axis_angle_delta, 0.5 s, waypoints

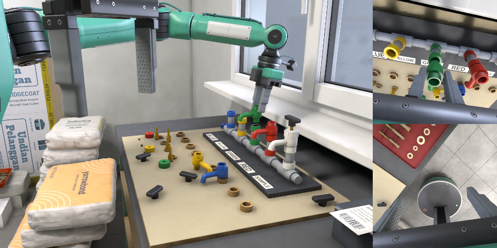R 558 -38 344, 0 0 -100, 0 -100 0, 110. L 565 648 175, -16 -14 -98, 65 -76 0, 30. Base. Camera 760 -305 403, -40 87 -28, 91 41 -2

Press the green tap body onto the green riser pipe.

right position: -0.1 0.0 0.0; rotation: -0.05 0.99 -0.15 0.1
left position: 0.0 0.0 -2.5; rotation: -0.46 0.89 -0.02 1.2; gripper: 0.1
base: 0.0 0.0 0.0
